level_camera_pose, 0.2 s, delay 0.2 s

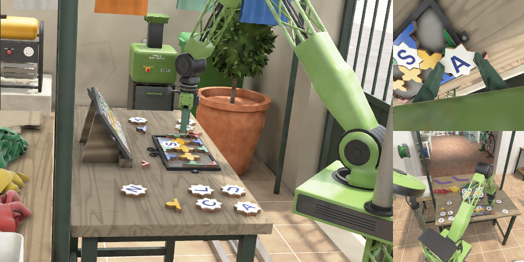R 16 650 2166, 0 100 0, 11 0 99, 68. Base. Camera 699, 3 29 96, 100 -9 0
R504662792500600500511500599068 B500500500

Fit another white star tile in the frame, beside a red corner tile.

R509663785500600500517500598055
